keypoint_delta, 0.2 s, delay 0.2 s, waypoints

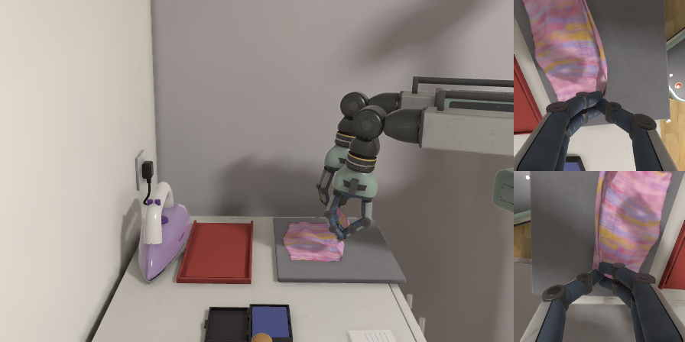R 191 461 1283, -16 99 -5, -96 -17 -22, 0, tips 0 -5 143, 12 7 145, -12 6 145. L 190 462 1117, -15 99 7, 94 17 -29, 0, tips 0 4 142, 12 -3 144, -12 -4 144. Camera 539, 0 28 96, 100 -1 0

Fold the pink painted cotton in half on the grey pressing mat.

R479507500465495503466490503t500509496i500494497m500494497 L481507501463494501464488501t500493497i500505497m500507497
